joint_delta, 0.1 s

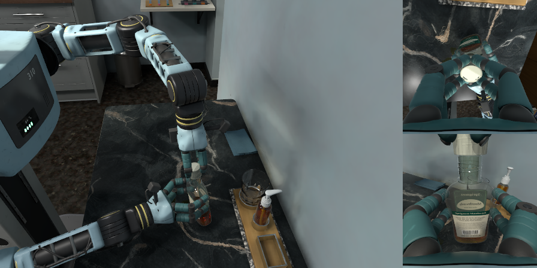R joints -11 17 -18 113 50 -11 43, 522 -87 116, 87 49 -3, 49 -86 16, 65, tips 18 -40 131, 19 41 131, -19 42 131, -19 -39 131. L joints 100 2 -96 68 99 -80 166, 515 -74 206, 9 -12 -99, 17 -98 13, 0, tips 19 9 129, 19 -7 130, -19 -12 129, -19 16 130. Torso joints 612. Base. Camera 520 -533 717, 1 76 -65, 100 1 3

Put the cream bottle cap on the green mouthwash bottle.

R500500500500500500500485t500524495i500461490m500461490r500537490 L493497497496496506499500t499491496i500520489m500516492r500480491 B500500500
